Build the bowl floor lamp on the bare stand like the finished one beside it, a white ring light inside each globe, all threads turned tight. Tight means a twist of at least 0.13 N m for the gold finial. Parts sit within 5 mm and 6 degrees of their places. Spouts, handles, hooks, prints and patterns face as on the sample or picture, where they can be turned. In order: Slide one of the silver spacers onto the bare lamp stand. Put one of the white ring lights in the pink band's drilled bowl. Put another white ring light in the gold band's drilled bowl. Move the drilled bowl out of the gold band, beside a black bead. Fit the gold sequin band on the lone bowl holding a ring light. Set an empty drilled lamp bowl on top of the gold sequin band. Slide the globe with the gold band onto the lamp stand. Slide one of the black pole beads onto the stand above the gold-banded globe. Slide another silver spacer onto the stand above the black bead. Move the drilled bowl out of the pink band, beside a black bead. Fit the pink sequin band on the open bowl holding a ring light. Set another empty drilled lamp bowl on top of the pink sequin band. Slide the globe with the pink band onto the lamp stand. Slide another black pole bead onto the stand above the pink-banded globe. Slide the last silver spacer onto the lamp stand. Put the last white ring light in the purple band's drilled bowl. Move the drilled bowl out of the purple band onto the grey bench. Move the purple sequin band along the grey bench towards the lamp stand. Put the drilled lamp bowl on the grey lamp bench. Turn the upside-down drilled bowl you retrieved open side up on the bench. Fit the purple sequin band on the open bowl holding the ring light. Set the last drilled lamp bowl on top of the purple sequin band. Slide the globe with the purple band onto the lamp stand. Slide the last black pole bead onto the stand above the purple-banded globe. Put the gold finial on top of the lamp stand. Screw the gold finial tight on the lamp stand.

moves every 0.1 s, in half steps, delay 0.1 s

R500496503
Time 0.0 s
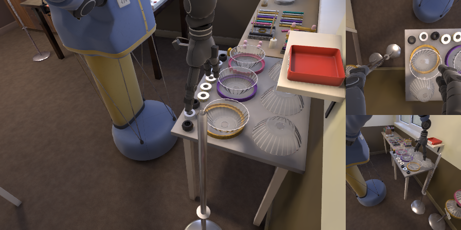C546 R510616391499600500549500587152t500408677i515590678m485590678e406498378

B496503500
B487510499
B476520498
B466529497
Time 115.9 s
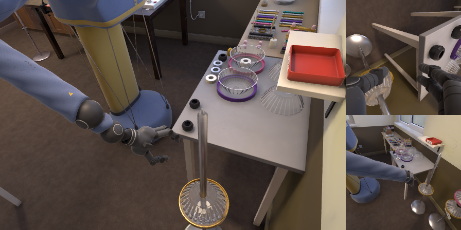C546 R476684383561576525549440563066t500455677i515544678m485543678e343550400

R511468528478474511500
R513470526480474510500
R514470528478474509500
R514472531480474507500
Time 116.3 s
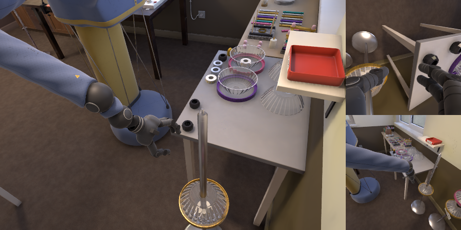C546 R478678388550583523540454580066t500455677i515544678m485543678e346546399

R512472532478474506500
R512474535479476503500
R515474535479476503500
R516478536479476503500
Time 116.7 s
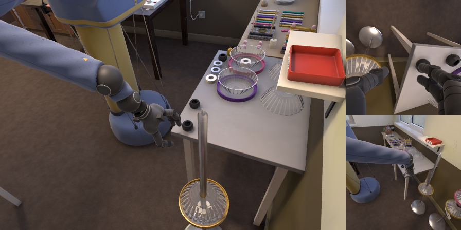C546 R481673394543588518525469592066t500455677i515544678m485543678e349543399

R520478541479478500500e520486496
R518482545479478497500e517488498
R521488545479478497500
R523498547480478496500
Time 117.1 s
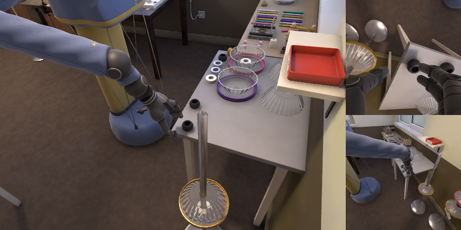C546 R485669402541591511509484598066t500455677i515544678m485543678e352540398

R524508540482480495500
R521518532486484496500
R514518519492490497500
R509514510495494497500
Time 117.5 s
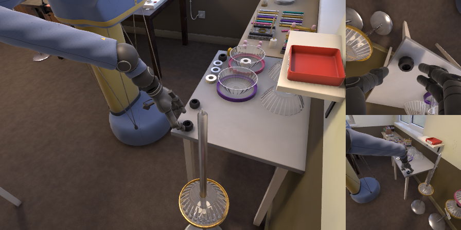C546 R489671410542591505494497600066t500455677i515544678m485543678e357541397

hold
R501500504499498499500
R500496503
hold
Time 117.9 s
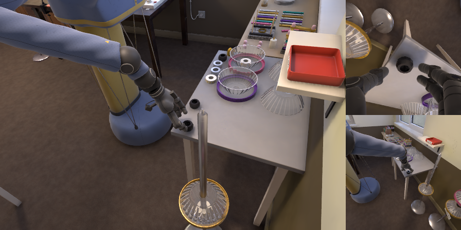C546 R491673411543590504491500600066t500455677i515544678m485543678e359542397

R500498503
R503508503
R507520505
R510528505e516528500
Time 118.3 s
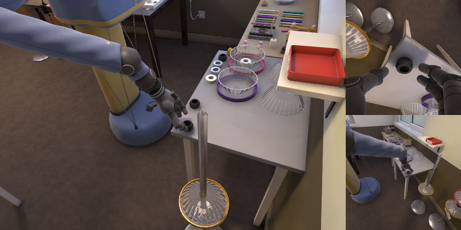C546 R491675411544590504490500600066t500455677i515544678m485543678e359542397

R511532504
R510530505
R508518506
R503508503
